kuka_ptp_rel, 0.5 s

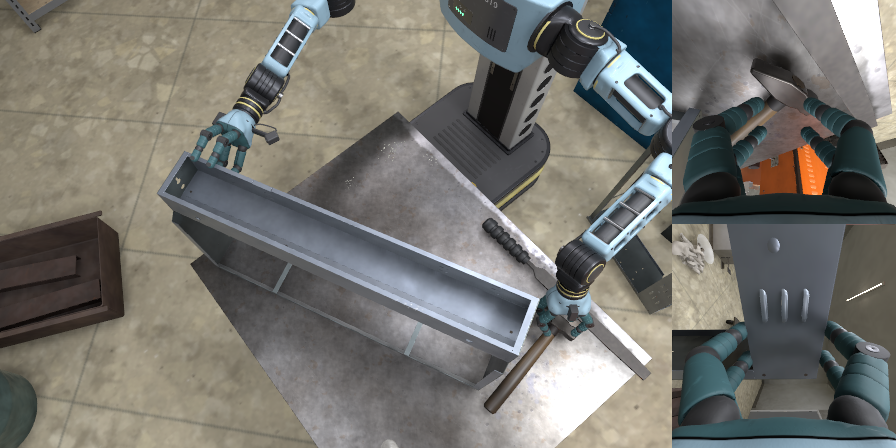R joints 90 7 -82 37 -128 5 -149, 822 -20 359, 89 45 0, -1 0 100, 72, tips 19 -42 132, 19 47 131, -19 47 131, -19 -42 131. L joints 107 94 -119 90 -109 67 141, 418 622 54, 18 29 -94, -76 65 5, 40, tips 19 28 131, 19 -28 131, -19 -28 132, -19 28 131. Torso joints 508. Camera 862 590 1276, -16 -36 -92, -79 61 -10

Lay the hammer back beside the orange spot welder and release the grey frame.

R: PTP_REL {A1 0.06, A2 -0.04, A3 -0.20, A4 -0.07, A5 0.18, A6 -0.06, A7 0.01}
R: GRIP(57.8)
L: PTP_REL {A1 -2.16, A2 0.60, A3 0.27, A4 5.60, A5 -10.18, A6 2.89, A7 22.69}
L: GRIP(40.4)
